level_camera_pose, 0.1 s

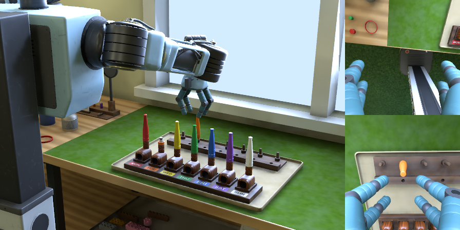R 69 530 1553, -1 100 -1, 84 0 -54, 40, tips 19 -28 131, 19 28 131, -19 28 131, -19 -28 131. L -360 352 1480, 0 100 0, 89 0 -46, 112, tips 19 66 131, 19 -66 131, -19 -66 131, -19 66 131. Base. Camera 1439, 0 33 94, 100 1 0
R517632638499600499584500446040t500500500i500500500m500500500r500500500 L410588620500600500589500454112t500500500i500500500m500500500r500500500 B500500500

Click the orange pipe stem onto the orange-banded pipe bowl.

R518633639500600500584500446041t500499500i500501500
